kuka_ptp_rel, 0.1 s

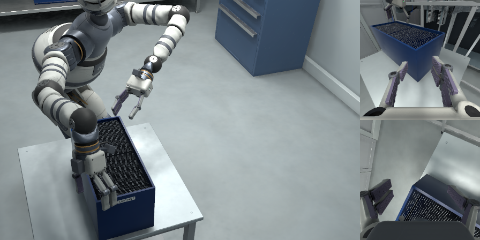R joints 133 66 99 40 71 90 -98, 467 -670 825, 22 -23 -95, -91 31 -28, 120. L joints 134 2 70 102 24 2 78, 338 -261 816, -5 -93 -38, -100 5 0, 56. Torso joints 312. Camera 942 -1360 1733, -27 75 -60, 92 38 6

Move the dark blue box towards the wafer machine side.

R: PTP_REL {A1 -1.36, A2 -0.33, A3 -0.27, A4 -0.39, A5 0.97, A6 -0.19, A7 0.21}
L: PTP_REL {A1 -0.66, A2 -0.95, A3 -0.06, A4 -1.17, A5 -0.12, A6 -0.06, A7 -0.19}
L: GRIP(55.8)
